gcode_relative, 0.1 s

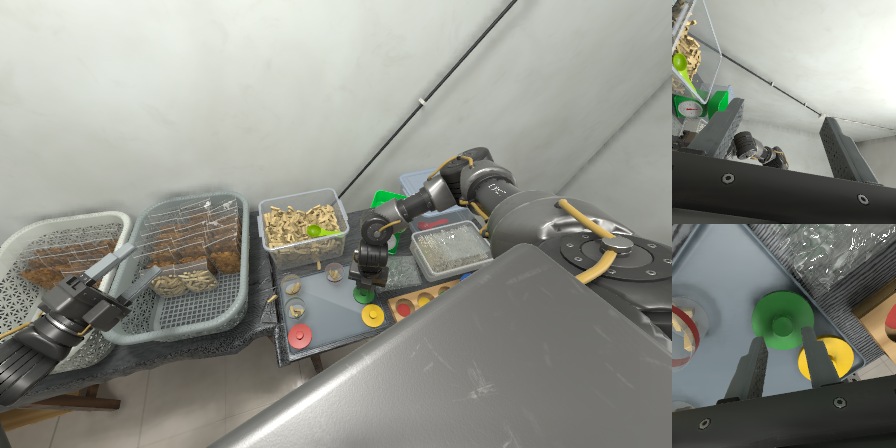R 366 -294 64, -1 0 -100, -71 -71 0, 34. L 512 166 411, 50 -86 0, 0 0 100, 75. Base. Head -30 52. Camera 115 -38 838, 53 -31 -79, -50 -87 0

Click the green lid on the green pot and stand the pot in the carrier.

T1 G91 G1 X-0.2 Y0.0 Z-9.6
